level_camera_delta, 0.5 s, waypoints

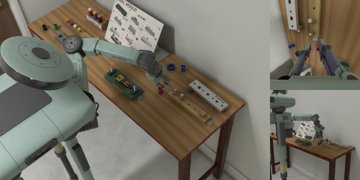R 26 1325 1145, 31 93 21, -69 37 -62, 25. Base. Camera 1437, -7 76 64, 100 9 0

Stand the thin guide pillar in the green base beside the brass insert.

R526500490503501494500 B500500500
